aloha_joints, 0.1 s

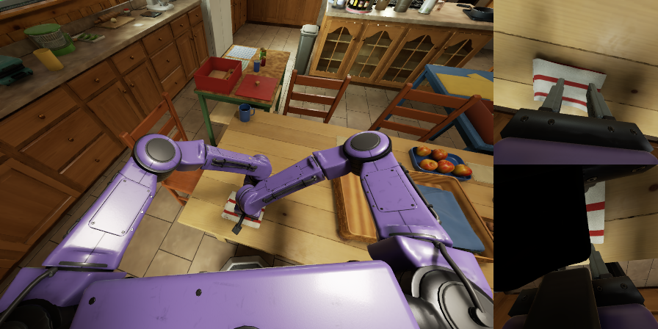R joints 88 18 57 114 -94 -68 142, 340 -17 86, 7 5 -100, -34 -94 -7, 44. L joints 92 -7 51 75 -56 -69 -105, 440 -53 85, -3 9 -100, -35 -93 -7, 44. Torso joints 840. Base. Camera 122 -3 785, 57 -4 -82, -6 -100 0
[1.603, -0.127, 0.898, 1.303, -0.982, -1.207, -1.833, 0.46, 1.527, 0.320, 0.988, 1.988, -1.647, -1.195, 2.486, 0.47, 0.840, 0.000, 0.000, 0.000]

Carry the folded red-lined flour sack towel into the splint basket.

[1.562, -0.221, 0.890, 1.214, -0.970, -1.220, -1.809, 0.46, 1.526, 0.394, 0.941, 2.049, -1.729, -1.159, 2.489, 0.47, 0.840, 0.000, 0.000, 0.000]
